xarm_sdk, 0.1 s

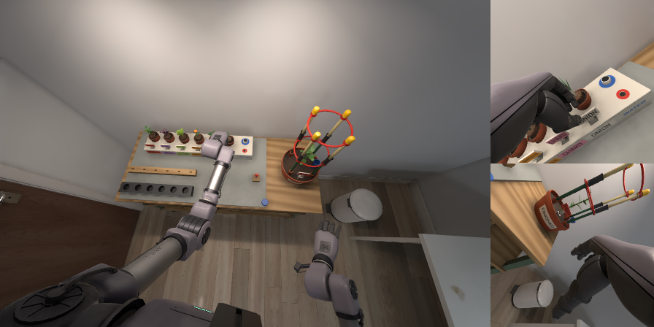R 281 -314 171, 24 -51 -83, 97 11 21, 96, tips 15 -12 123, 26 105 124, 5 106 125, -16 106 122, -40 102 103. L 622 223 145, 11 1 -99, -99 -12 -11, 14, tips 15 -32 125, 22 -61 125, 5 -62 125, -11 -40 66, -27 -38 60. Base. Camera 217 14 923, 39 9 -92, 23 -97 0
right.set_servo_cartesian([280.6, -313.6, 170.7, 165.6, 31.3, 88.8])
right.set_gripper_position(850)
right.move_thumb(15.0, -12.1, 123.1)
right.move_index(25.9, 105.4, 124.4)
right.move_middle(5.0, 106.3, 125.3)
right.move_ring(-16.1, 106.2, 121.7)
right.move_little(-39.7, 102.0, 103.2)
left.set_servo_cartesian([622.5, 223.4, 144.7, -173.7, -0.4, -83.4])
left.set_gripper_position(128)
left.move_thumb(15.0, -32.0, 124.5)
left.move_index(21.7, -61.4, 125.3)
left.move_middle(5.0, -61.6, 124.8)
left.move_ring(-11.3, -39.9, 65.7)
left.move_little(-27.0, -37.6, 59.6)
base.move(0.0, 0.0, 0.0)

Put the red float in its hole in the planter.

right.set_servo_cartesian([280.7, -313.8, 170.9, 165.6, 31.3, 88.8])
left.set_servo_cartesian([618.7, 230.0, 185.9, -174.1, -0.1, -83.4])
left.set_gripper_position(137)
left.move_thumb(15.0, -30.5, 124.5)
left.move_index(21.5, -62.9, 125.3)
left.move_middle(5.0, -63.1, 125.2)
left.move_ring(-11.4, -39.9, 65.8)
left.move_little(-27.3, -37.4, 59.0)
base.move(0.0, 0.1, 0.0)
